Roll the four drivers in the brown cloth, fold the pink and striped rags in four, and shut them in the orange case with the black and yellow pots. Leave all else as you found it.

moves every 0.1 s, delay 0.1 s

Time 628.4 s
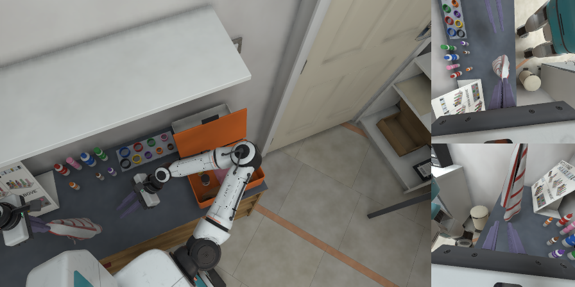C567 R408779292429556457448501585024e525712325 L367733273500600500547500412002e343676203

hold
hold
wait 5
R500500501
R501500503
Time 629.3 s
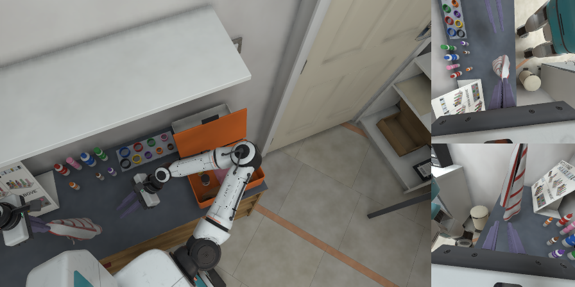C567 R408779292429556457448501585024e525712325 L367733273500600500547500412002e343676203

R503500504501501499500
R504500505
R504499506501502499500e504495497
R505499508501503499500e504493496
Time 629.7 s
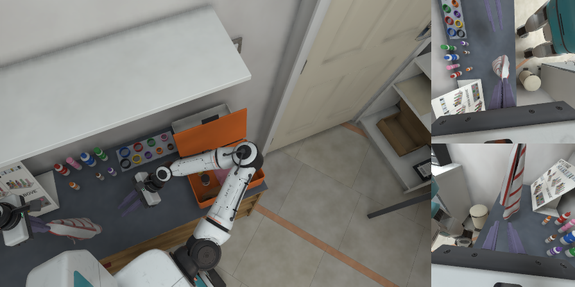C567 R409779294429557458449500586024e526712325 L367733273500600500547500412002e343676203

R505499509502503499500e505494496
R506499510502503499500e508496495
R507499511501503499500e507496495
R508499512501504499500e508496494
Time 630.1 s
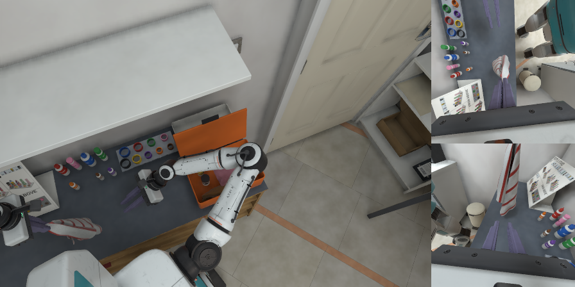C567 R412779298428559463453499588024e529709323 L367733273500600500547500412002e343676203

R509497513501504499500e509496493
R509497512501504499500e511497492
R509497513501505499500e510498492
R509497512501505499500e510498492
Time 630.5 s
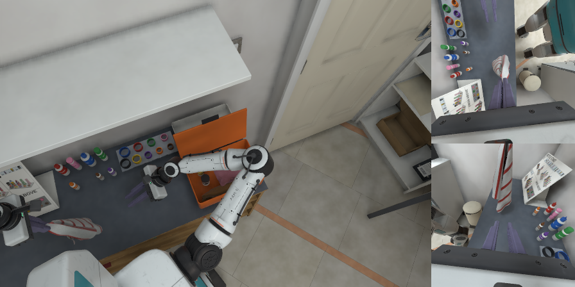C567 R416778304427560468459498591024e533708320 L367733273500600500547500412002e343677203

R508496511500505500500e513499491
R508496510500505500500e512502491
R507495510500505500500e512503491
R507495508499505501500e511503491
